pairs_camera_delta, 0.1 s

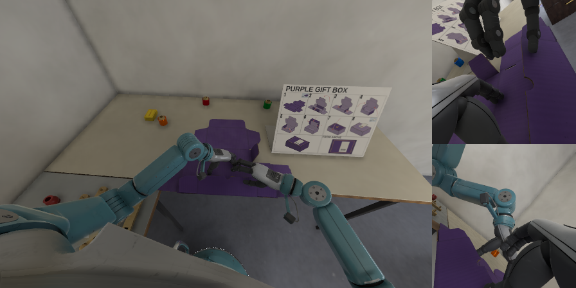R 90 115 523, -60 19 77, -62 -73 -30, 58, tips 15 12 124, 21 86 125, 4 85 125. L 24 105 617, 2 63 78, -90 35 -26, 96, tips 16 11 122, 21 -106 124, 5 -108 125. Base. Head 17 50. Camera 1335, 0 -64 -77

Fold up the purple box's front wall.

R: position x=+2 y=-7 z=-10 rotation rx=+0.0 ry=-3.9 rz=-4.6 grip=+6 thumb thumb_x=-5 thumb_y=-6 thumb_z=+0 index index_x=+0 index_y=+0 index_z=+0 middle middle_x=+0 middle_y=+0 middle_z=+0 | L: position x=-1 y=+8 z=+6 rotation rx=-1.0 ry=-0.5 rz=+0.9 grip=-10 thumb thumb_x=-1 thumb_y=-5 thumb_z=+1 index index_x=+0 index_y=+0 index_z=+0 middle middle_x=+2 middle_y=+9 middle_z=+2 | base forward=+0 left=+0 turn_left=+0.0
